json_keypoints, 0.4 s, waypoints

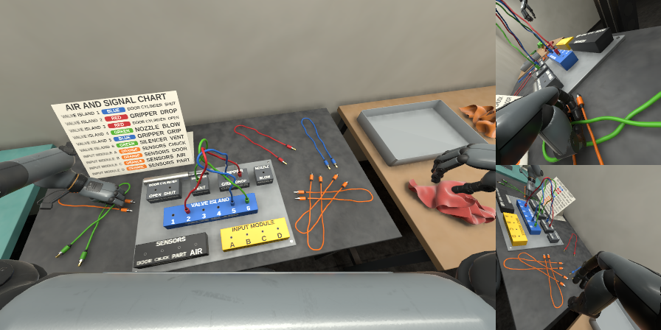R 332 -469 310, 0 -1 -100, 76 65 0, 24, tips 17 26 124, 25 67 125, 6 67 125, -14 68 121. L 398 503 4, -1 0 -100, 3 100 0, 0, tips 18 -35 108, 25 -56 109, 6 -44 74, -13 -40 66. Base. Head 0 57. Camera 120 0 714, 54 0 -84, 0 -100 0
{"right": {"points": [331.1, -468.7, 430.3, 314.6, -483.7, 310.3, 348.5, -454.9, 310.3], "thumb": [16.6, 26.2, 123.5], "index": [25.3, 66.9, 124.8], "middle": [5.6, 67.4, 124.9], "ring": [-14.5, 67.9, 120.8]}, "left": {"points": [399.3, 502.5, 123.9, 398.8, 512.6, 3.9, 398.2, 492.6, 3.9], "thumb": [17.5, -35.1, 107.7], "index": [24.8, -56.0, 108.6], "middle": [5.6, -44.3, 74.4], "ring": [-13.1, -40.2, 66.2]}, "base": [0.0, 0.0, 0.000], "head": [-0.001, 0.999]}

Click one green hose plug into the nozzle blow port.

{"right": {"points": [330.4, -467.7, 430.3, 314.6, -483.9, 310.4, 348.4, -454.8, 310.3], "thumb": [16.6, 26.1, 123.5], "index": [25.4, 66.9, 124.9], "ring": [-14.9, 68.6, 120.8]}, "left": {"points": [399.0, 501.8, 124.7, 398.9, 512.6, 4.7, 398.0, 491.4, 4.7], "thumb": [17.6, -38.7, 107.8], "index": [24.6, -51.4, 108.8], "middle": [5.6, -44.4, 74.2], "ring": [-13.3, -40.7, 66.5]}, "base": [0.7, 0.0, -0.001]}
